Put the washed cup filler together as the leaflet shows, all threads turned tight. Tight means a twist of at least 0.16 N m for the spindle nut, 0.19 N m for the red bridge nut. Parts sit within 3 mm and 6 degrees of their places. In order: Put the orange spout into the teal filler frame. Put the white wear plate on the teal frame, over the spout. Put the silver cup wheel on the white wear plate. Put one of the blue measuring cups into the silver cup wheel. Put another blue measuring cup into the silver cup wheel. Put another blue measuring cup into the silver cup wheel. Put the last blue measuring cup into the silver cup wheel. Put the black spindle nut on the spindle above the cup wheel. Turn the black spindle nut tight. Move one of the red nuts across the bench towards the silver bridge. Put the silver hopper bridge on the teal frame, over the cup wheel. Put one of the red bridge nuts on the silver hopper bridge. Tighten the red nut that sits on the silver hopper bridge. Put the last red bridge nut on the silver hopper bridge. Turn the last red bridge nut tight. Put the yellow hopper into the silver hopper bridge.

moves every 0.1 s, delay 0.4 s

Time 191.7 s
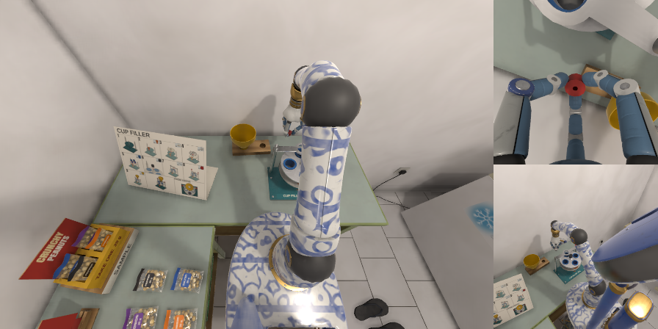C556 R550635387501600501400501492021t500481646i516509646m484509646e538544309

R480484471499466500500
R479487468499470500500
R483496474500481500500
R489505484500492500500
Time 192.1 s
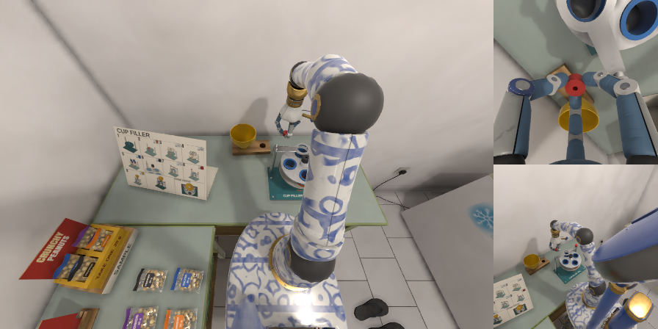C556 R544628379501600501421501439021t500481646i516508646m484509646e539538299

R495506494
hold
R500500500
hold
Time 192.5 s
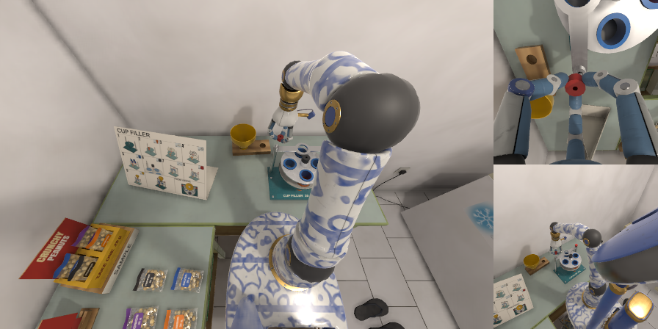C556 R536625367501600501448501414021t500481646i516509646m484509646e538534289

R500501500
R500505502
R500509503
R500510502
R500509501
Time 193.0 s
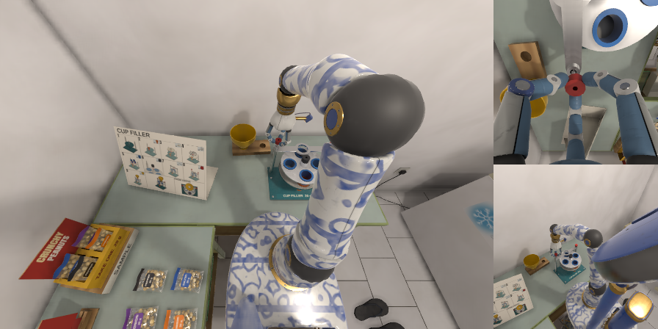C556 R535626366501600500449501414021t500481646i516508646m484509646e538534289

R500506500
hold
hold
hold
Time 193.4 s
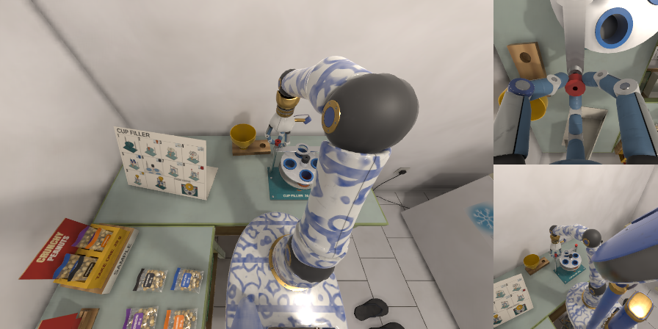C556 R535629367501600500449501414021t500481646i516508646m484509645e538535292

R501504500
R501507500500504500500
R501505500500524500500i487492494m514492493
R501502500500546500500
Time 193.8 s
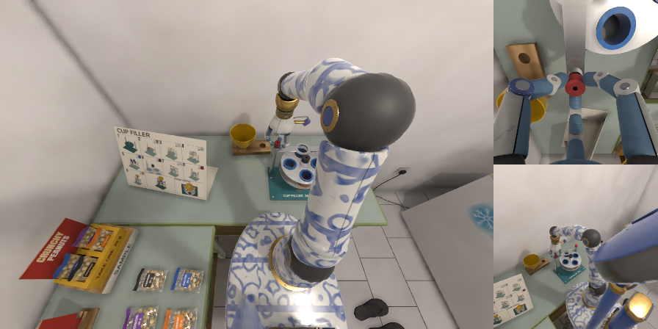C556 R535631367501600500449501414021t500481646i516508646m484509645e538535292

R501501500500556500500
R501501500500558500500
R501502500500558500500
R501502500500558500500
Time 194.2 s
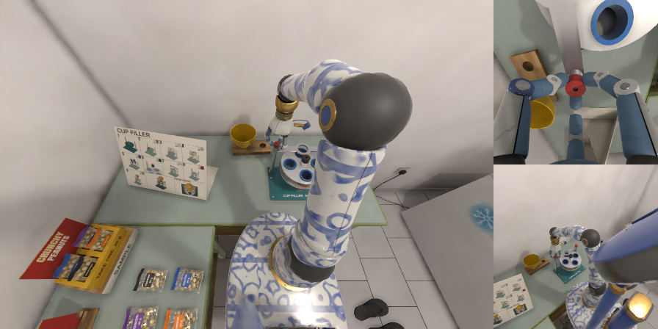C556 R535632367501600500416501446021t500481645i516509646m484509646e537535293

R501502500500558501500e491501501
R501502500500558501500
R500502500499559500500
R501502500499558500500
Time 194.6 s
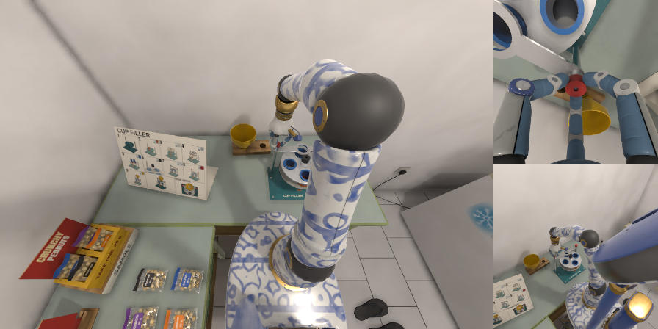C556 R535632367501600500402501519021t500482645i516509646m484510646e535535293

R501502500500558500500
R500502499500559500500i485492492m513490492
R500502500500558500500
R501502500499558500500
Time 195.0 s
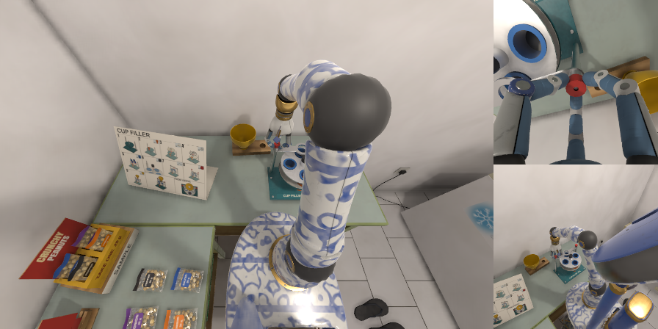C556 R535632367500600500452500588021t500482645i517509646m485510646e532535293

R501502500499559500500
R500502499500559500500
R500502499500558500500
R500502500499558500500e487503501
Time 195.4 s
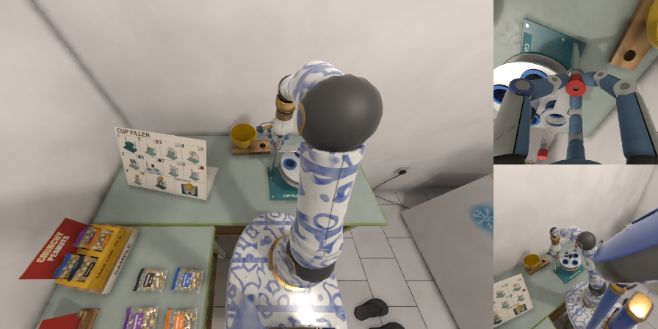C556 R535632367500600500547500588021t500481645i517509646m484509645e529536293

R500502500499558500500
R500502500500558499500
R500502500500558499500
R500502500500558500500i487493494m513492493
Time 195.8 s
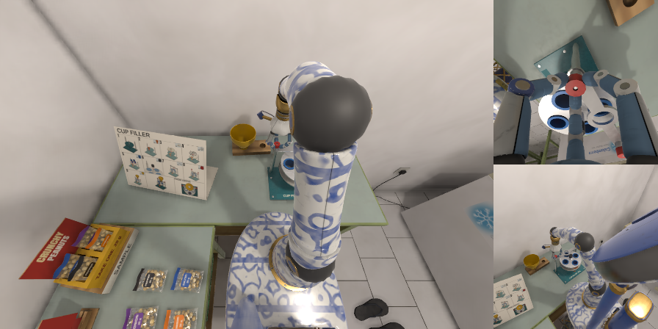C556 R535632367500600500595500531021t500481645i516508646m484508645e525536293

R500503500500559500500
R500503500499559500500
R500502500499558500500
R501503500499554500500t500509496i490495495m510494495e482506503
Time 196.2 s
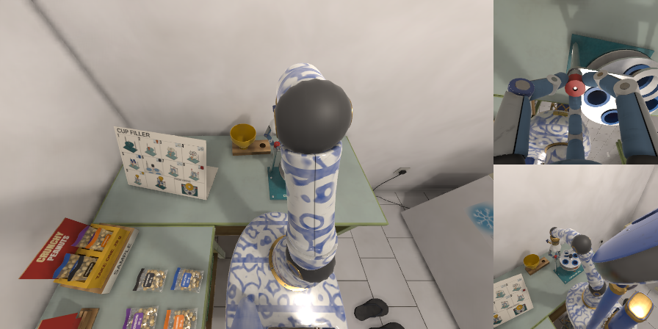C556 R535632367500600500585500447021t500481645i516509646m484508645e521537293

R500503500500533500500t500503499i497498499m504498499
R500502500500512499500t500499500i501500500m501500500
Rt500498500i501500500m499500500
Rt500498500i502501500m499501500
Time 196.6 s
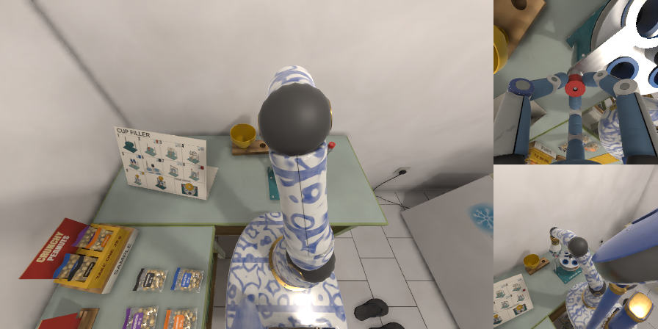C556 R535632367500600500515500401021t500481645i516509646m483508645e515539294

Rt500498500i502501500m498501500
Rt500496500i504502500m497502499
Rt500497500i503502500
Ri503502500m497502500
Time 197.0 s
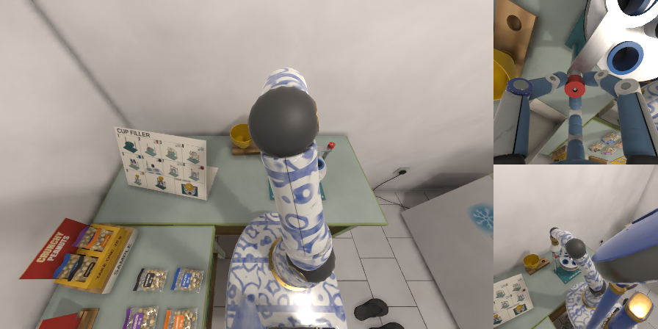C556 R535633367501600500505500400026t500478646i518509646m482510646e513540293

R500500500t500499501i503502501
Rt500499501m498502501
Rt500498501
Ri501501500
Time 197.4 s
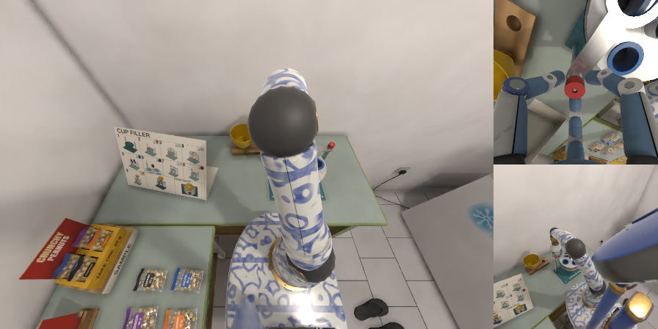C556 R535633367501600500505500400035t500475646i522512646m478512646e513540294

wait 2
R500500500500475500500
R500499500500450500500
R501498500500442501500
R500499500500441501500
R499499500500441500500
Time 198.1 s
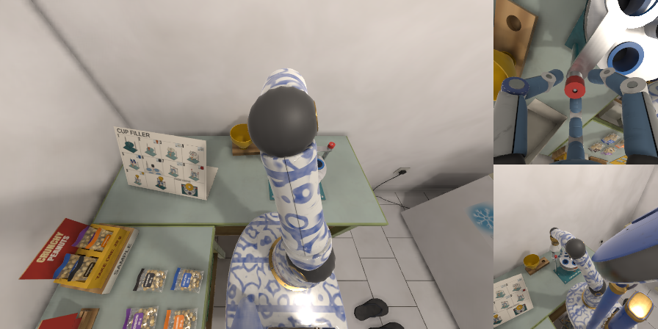C556 R535633367501600500531500405037t500473647i523513646m477513646e515539293

R500499500500442500500
R500499500501441500500
R500500500501441500500
R500500500500441500500
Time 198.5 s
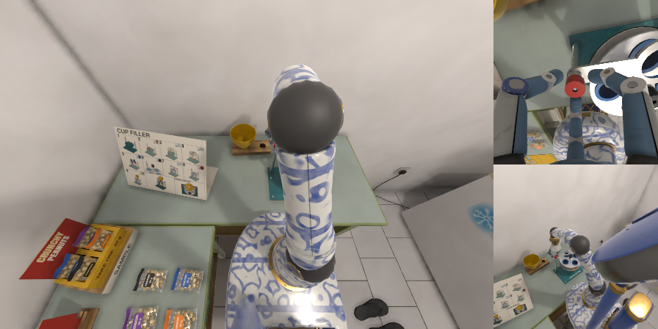C556 R535633367501600500589499454037t500473647i523513646m477513646e521537293

R500500500499442500500
R501499500500441500500
R500499500500441501500
R500500500500441501500
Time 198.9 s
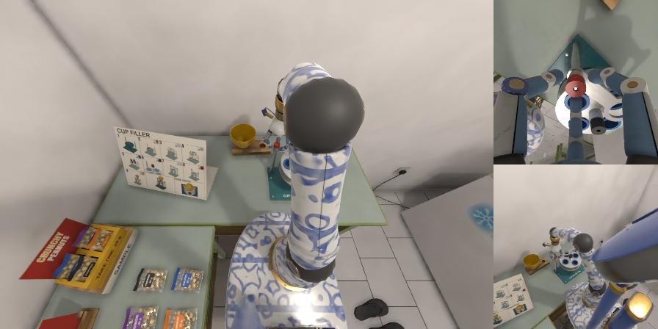C556 R535633367501600500591499541037t500473647i523513646m477513646e526536293

R500500500500442500500
R500500500500441500500
R500500500500441500500
R501500500500441500500
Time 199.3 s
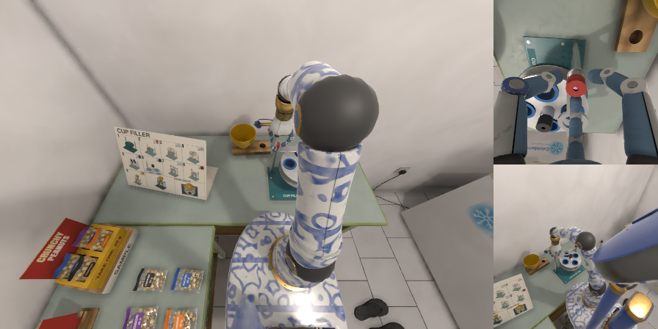C556 R535633367500600500525500597037t500473647i523513646m477513646e530536293

R500499500500441500500
R500499500500441500500
R500500500500441500500e502500500
R500500500500441500500
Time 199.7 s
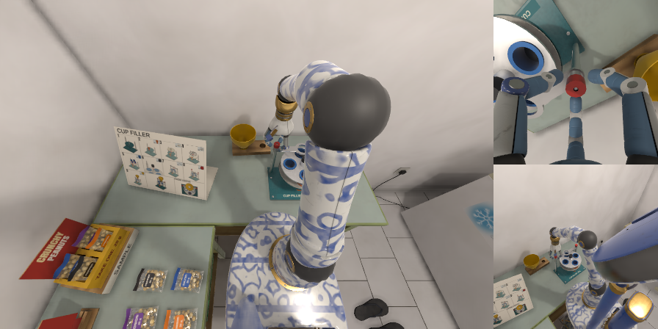C556 R535633367500600500439500579037t500473647i523513646m477513646e533535293

R500500500500441500500
R501500500500441500500
R500500500500441500500t500503500i498499500m501499501
R500499500500440500500t500509500i493496500m506496501
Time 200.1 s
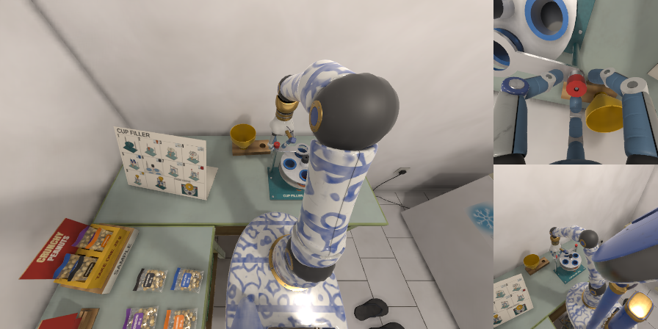C556 R535633367500600500400500502037t500473647i523513646m477513646e535535293

R500499499500445500500t500513500i490494500m510494500
R500500499500466500500t500512500i490494500m511494500
R500500500500493500500t500502499i498499499m503498498
R500501500500523500500t500506495i494496495m509496494
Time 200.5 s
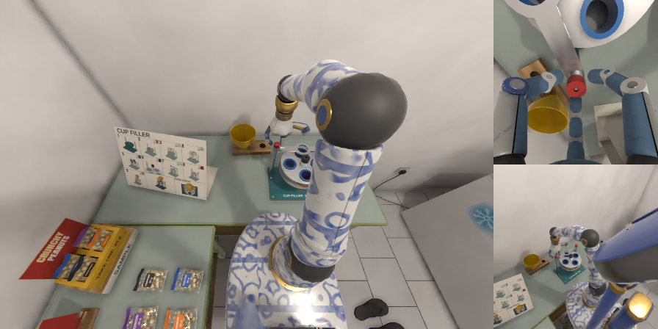C556 R535633367501600500437500423033t500476647i522512647m478512647e538535293

R500501499500547500500t500510493i488493491m515492490
R500500499500557500500t500512493i485492491m515490490
R500499500500560500500i486493493m514490492
R500499500500559500500
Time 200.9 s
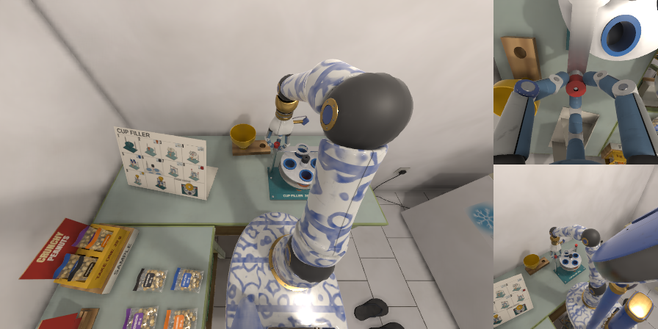C556 R535633367501600500448500414023t500481647i517509647m483510647e538535293

R500499500500559500500i487494493
R500499500500560500500
R500499500500559500500
R500499500500559500500e490501499
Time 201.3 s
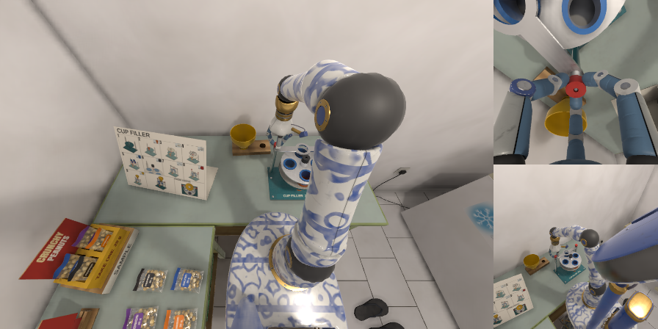C556 R535633367500600500401500485021t500482646i516508645m484510646e536535293

R500499500500559500500
R500499500500559500500
R501499500500560500500
R501499500500560500500
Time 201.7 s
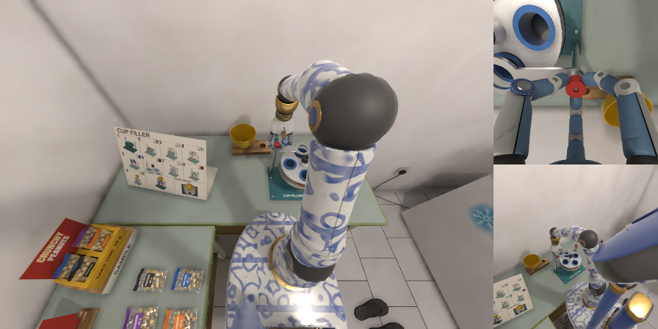C556 R535633367500600500427500569021t500482646i516509645m484510646e533535293

R500500500500559500500
R501500500500559500500
R501499500499559500500
R501499500499559500500
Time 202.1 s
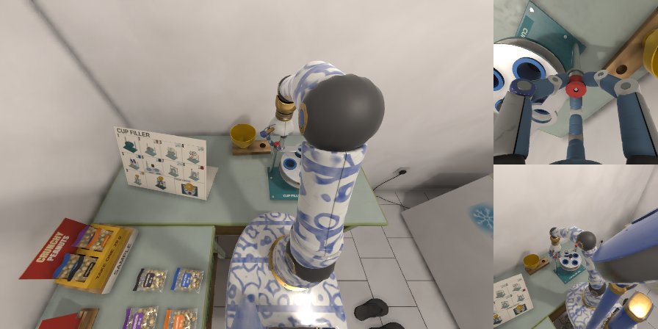C556 R535633367500600500509500600021t500482646i516509645m484510646e530536292

R501500500500559500500
R500500500500559500500m513490493e488502500
R500500500500559499500
R500500500500558499500
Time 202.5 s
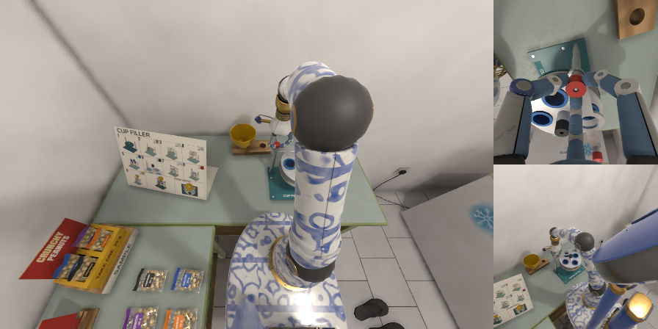C556 R535633367500600500584500555021t500482646i516508645m484509646e527536293

R501500499500559500500
R501500499500559500500
R500500499500559500500
R500500500499559500500
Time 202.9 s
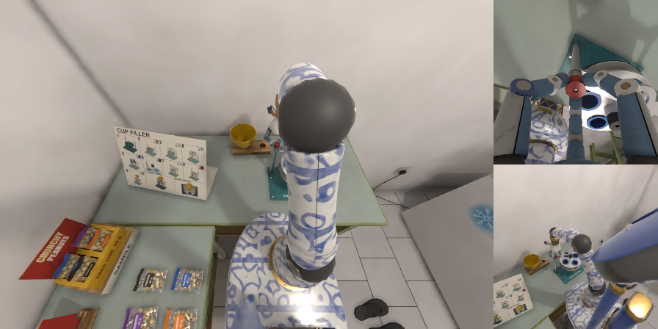C556 R535633367501600500595499469021t500482646i516509645m483509646e522537293

R500500500499555500500t500509496i490496495m510493494e482506503
R500500500500534499500t500503499i497498499m504497499
R500500500500511499500t500499500i501500500m499500500
R500500500500502500500t500498500m499500500
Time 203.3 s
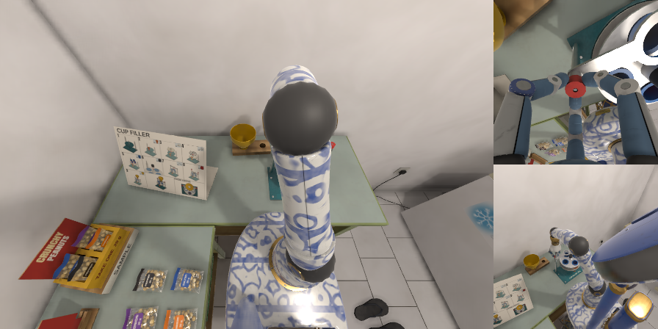C556 R535633367500600500535500406021t500482646i516508645m483509646e517539294

Rt500498500i501501500m498501500
Rt500498500i502501500
Rt500496500i504503500m496502500
Rt500495500i505504501m496503500
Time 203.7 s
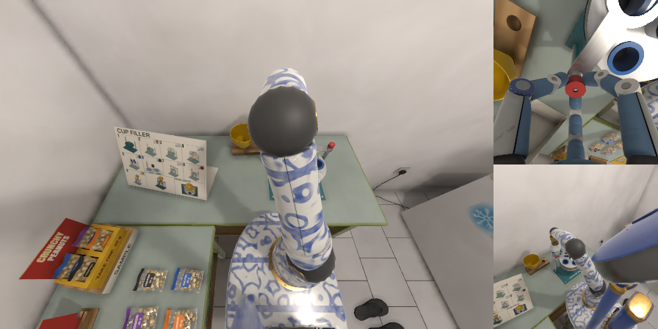C556 R535633367500600500504500400026t500479646i518509645m481510646e513540294

hold
hold
hold
hold
R500500500500475500500
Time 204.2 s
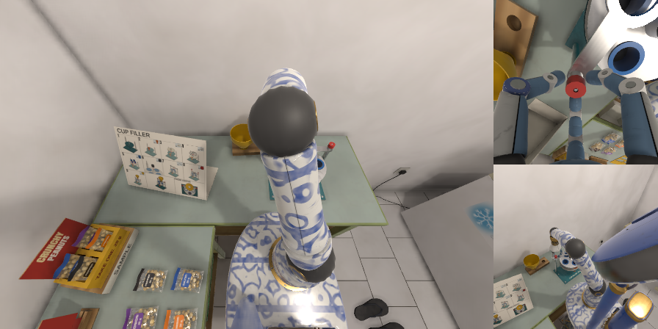C556 R535633367501600500505500400035t500474646i522512646m478513646e513540294

R500499500500450500500
R501499500500442500500
R501499499500441500500
R500499499500441501500
R500499500500441501500
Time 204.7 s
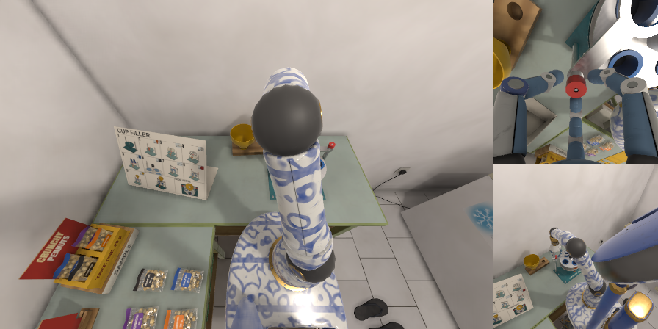C556 R535633367501600500541500409037t500474646i523513646m477513647e516539294

R500499500501441500500
R500500500501441500500
R500499500500441500500
R500499500500442500500
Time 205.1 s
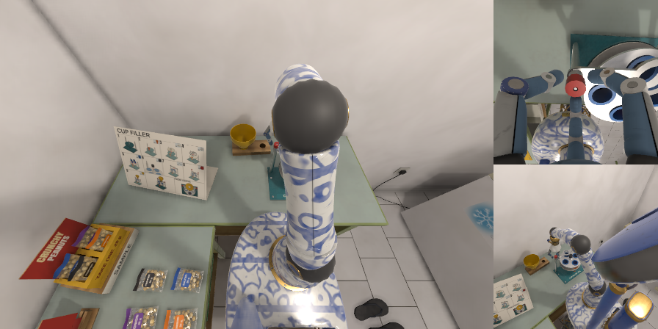C556 R535633367501600500597499475037t500474646i523513646m477513647e523537293

R501500500500442500500
R500500500500441500500
R500500500499441500500
R500500500499441500500
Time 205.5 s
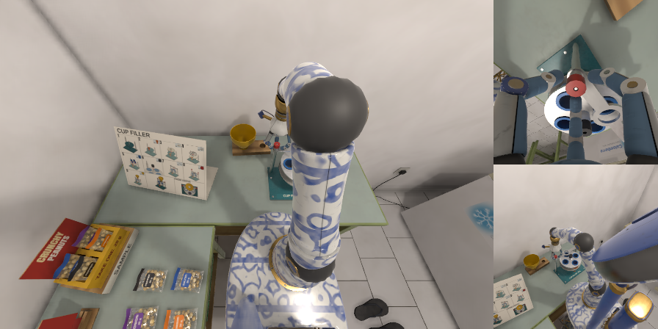C556 R535633367501600501572499569037t500474646i523513646m477513647e527536292

R500499500500442501500
R500499500500441501500
R501500500500441500500
R500500500500442500500
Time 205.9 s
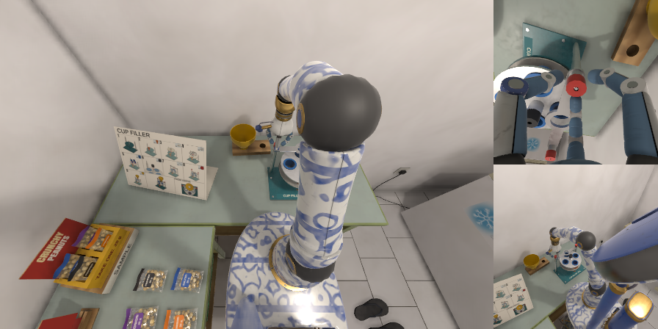C556 R535633367501600500502500600037t500474646i523513646m477513647e531536293

R500500500500441500500
R500500500500441500500
R500500500500441500500e502500499
R500499500500441500500
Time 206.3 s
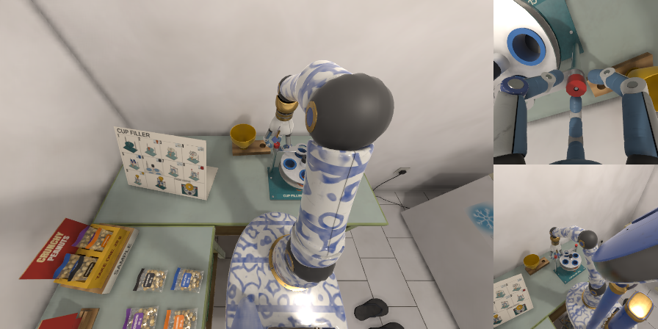C556 R535633367500600500423500564037t500474646i523513646m477513647e534535293

R500499500500441500500
R501500500500441500500t500502500i498499500m502499500
R500500500500441500500t500507500i493496500m507496500
R500500499500445500500t500511500i490494500m510494500
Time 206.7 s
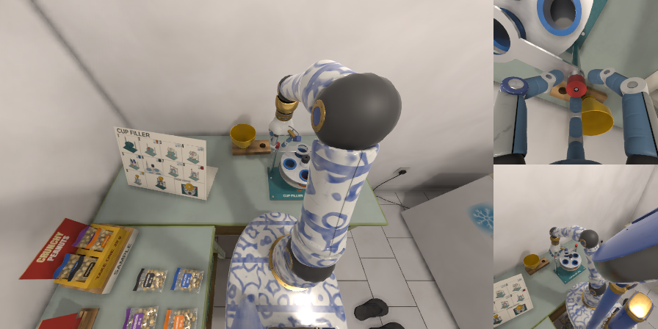C556 R535633367501600500402500479037t500474646i523513646m477513647e536535293

R500500499500465500500t500511500i490494500m510494500
R500500500500492500500t500501500i498499499m502499499
R500500500500524500500t500504497i494496496m509496495
R500501500500548500500t500509494i488493492m515492491
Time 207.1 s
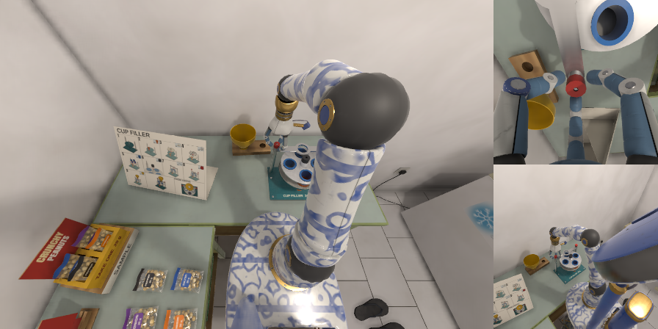C556 R535633367501600500453500412025t500480646i518510647m482511647e538535293

R500500500500557500500t500510494i487493492
R500499500500558500500t500511495i486493492m515490491
R500499500500559500500
R500499500500560500500
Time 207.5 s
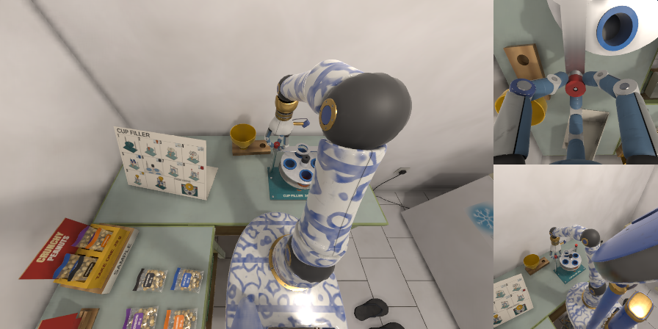C556 R535633367501600500431500427022t500481646i516509646m484510647e538535293

R501499500500560500500m514490492
R501499500500559500500
R501499500500559500500e491500499
R500499500500559500500
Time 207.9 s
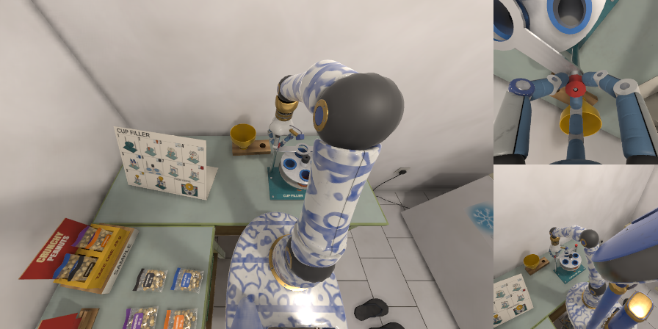C556 R535633367500600500400500508021t500481646i516508646m484510646e535535293

R500499500500559499500
R501500500500559500500
R501500500500559500500
R501499500500559500500
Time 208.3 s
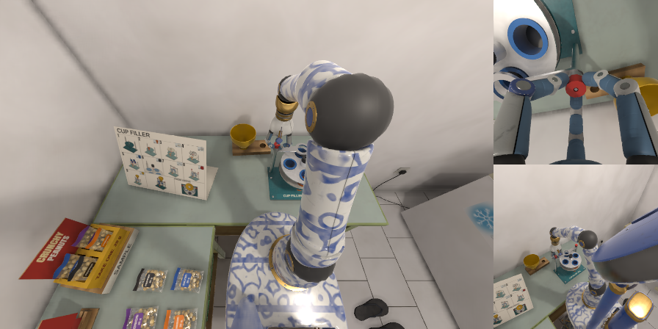C556 R535633367500600500444500583021t500482646i516508646m484510646e532535293

R500500500500560500500i485494493m513490492
R500500499500559500500
R501500500500559500500
R501500500500559500500e489502500
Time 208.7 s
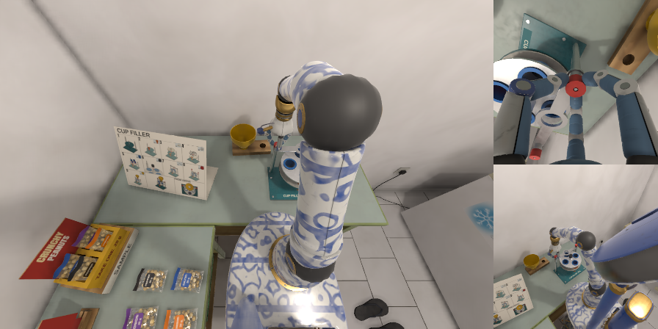C556 R535633367501600500531500595021t500481646i516508646m484510646e529536293

R501500499500559500500
R500500499500560500500
R500500499499559500500
R500500500499559500500
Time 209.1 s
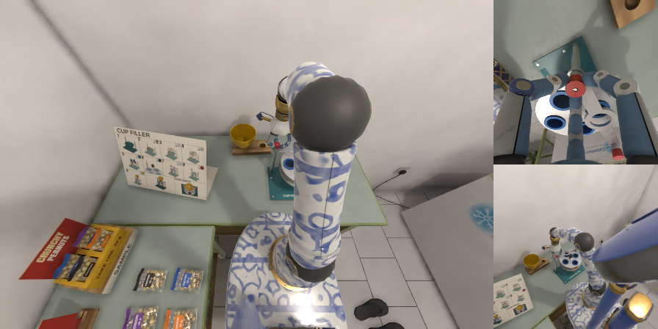C556 R535633367500600500597500525021t500481646i516508646m484509646e526536293

R500500500500559499500
R500500499500559499500e484504500
R500500499500559500500
R500500500500555500500t500508496i490496495m510493494
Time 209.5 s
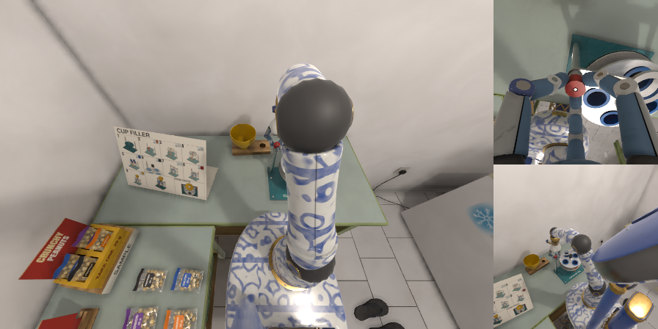C556 R535633367500600500586500449021t500481646i516509646m484509646e521537293

R500500500500535500500t500503499i496498499m504497499
Rt500499500i501500500m500501500
Rt500499500i501500500m499501500
Rt500498500i501501500m498501500
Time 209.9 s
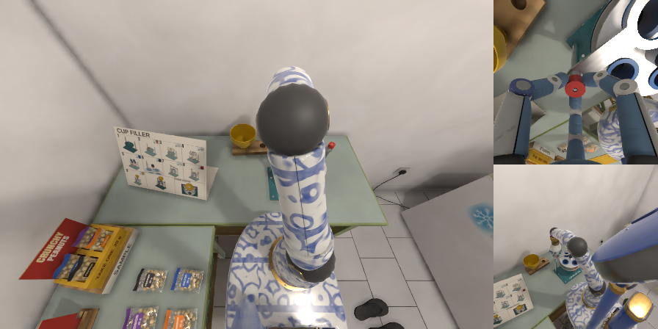C556 R535633367500600500515500401021t500481646i515509646m483509646e515539293

Rt500498500i502501500
Rt500495500i505503500m495502500
Ri505504500m496502500
Rt500496500i504503500m496502500
hold
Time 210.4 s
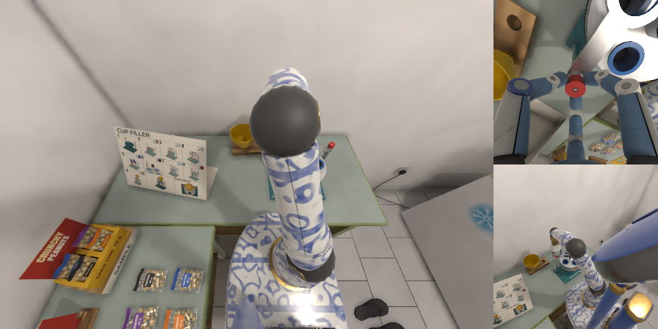C556 R535633367500600500505500400027t500478646i518510646m481511647e514540293

Rm499501500
hold
hold
R500500500500477500500
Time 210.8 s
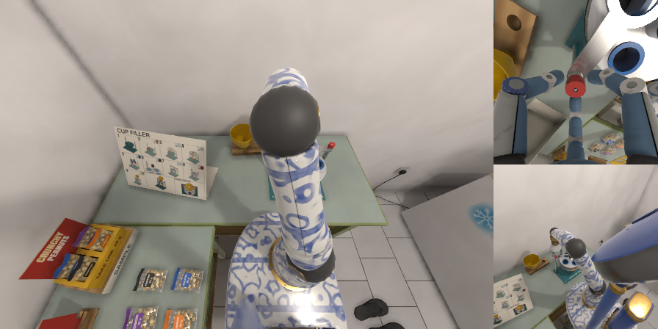C556 R535633367501600500505500400037t500473646i523513646m477513647e514540294

R500500500500454500500
R500499500500446500500
R500499500500445500500
R500500500500445500500
R500500500500445501500
R500499500500445501500
